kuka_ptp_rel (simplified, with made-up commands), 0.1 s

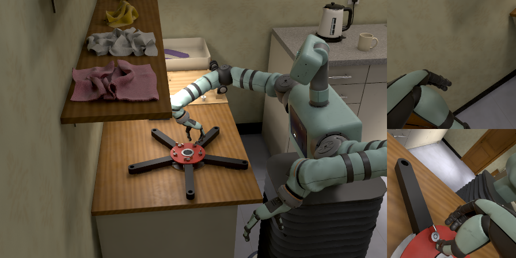R joints 75 65 -75 81 160 -130 -91, 454 -316 86, 1 -1 -100, -98 18 -1, 28, tips 13 19 104, 19 60 106, 5 60 105. L joints 63 142 -57 125 -82 51 -172, 361 470 311, 0 0 -100, -98 -18 0, 81, tips 13 10 103, 18 -89 104, 3 -90 105. Torso joints 214. Base. Camera 629 1224 1123, -9 -84 -54, -99 11 0

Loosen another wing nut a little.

R: PTP_REL {A1 -0.51, A2 1.69, A3 0.14, A4 0.49, A5 -0.17, A6 4.80, A7 2.01}
R: GRIP(29.2)
L: PTP_REL {A1 0.07, A2 0.05, A3 -0.03, A4 -0.04, A5 0.09, A6 0.05, A7 -0.13}
